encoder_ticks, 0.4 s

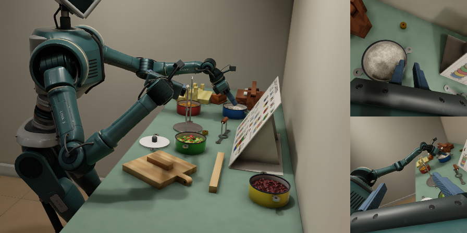R joints 18 41 10 114 -57 79 -25, 395 -196 291, 12 99 -7, 93 -14 -34, 110. L joints 64 25 -47 56 -136 62 14, 731 252 89, 62 -6 -78, -10 -99 0, 22. Torso joints 393. Base. Camera 348 -1437 590, 6 94 -32, 100 -5 4
2255,2514,2159,3350,1403,2945,1759,110,2775,2331,1509,2684,496,2754,2211,22,393,0,0,2048

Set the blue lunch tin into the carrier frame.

2256,2514,2159,3349,1403,2946,1759,110,2774,2326,1508,2668,495,2741,2208,22,393,0,0,2048
